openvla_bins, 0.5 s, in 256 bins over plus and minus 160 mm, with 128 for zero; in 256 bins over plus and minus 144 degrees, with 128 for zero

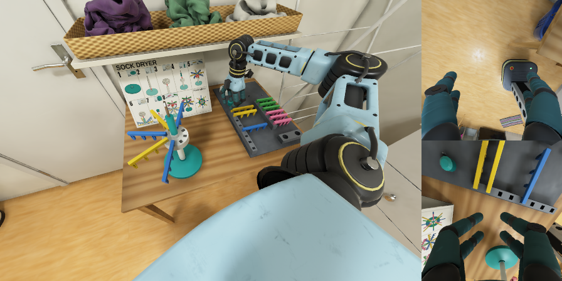R 94 -171 639, -3 60 80, 58 66 -48, 27, tips 18 -22 131, 19 22 131, -19 22 131, -19 -22 131. L -484 251 231, 0 59 81, 79 -50 36, 112, tips 19 66 131, 19 -66 131, -19 -66 131, -19 66 131. Base. Head -38 54. Camera 572, 0 -59 -81

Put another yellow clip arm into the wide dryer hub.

175 132 185 127 135 138 64 128 128 128 128 128 128 128 128 128 128 128 128 128 128 128 128 128 128 255 128 128 128 128 128 128 128 128 128 128 128 128 128 128 128 128 128
